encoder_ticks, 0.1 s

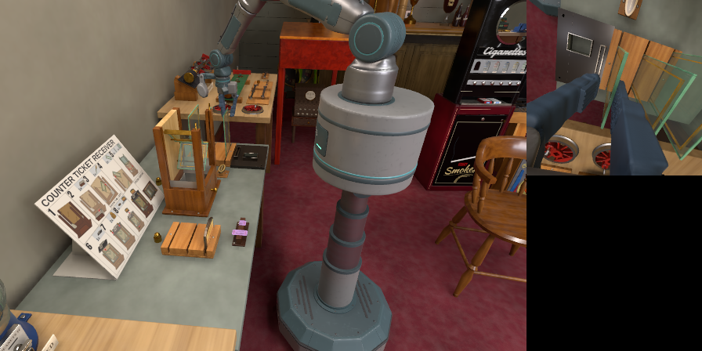R joints 43 66 76 -1 39 56, 502 -442 223, -2 0 -100, 99 -14 -2, 22. Torso joints 393. Base. Camera 414 949 743, -6 -85 -52, -100 5 2
2536,2802,2915,2034,2487,2687,22,393,0,0,2048

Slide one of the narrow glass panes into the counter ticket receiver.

2535,2802,2914,2034,2489,2687,0,393,0,0,2048
